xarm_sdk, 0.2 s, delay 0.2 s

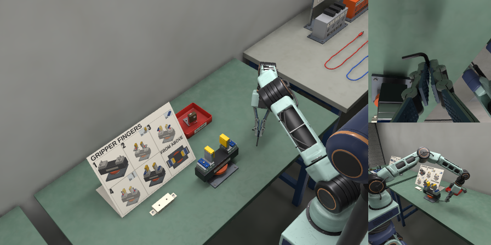R 497 -219 105, -25 37 -89, -84 -54 1, 5. Base. Camera -176 749 1426, 53 -43 -73, -68 -73 -6
arm.set_servo_cartesian([497.1, -219.1, 105.3, 179.6, 26.6, -57.6])
arm.set_gripper_position(30)
base.move(0.0, 0.0, 0.0)

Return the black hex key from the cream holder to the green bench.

arm.set_servo_cartesian([514.6, -258.8, 38.8, 179.9, 25.6, -57.7])
arm.set_gripper_position(0)
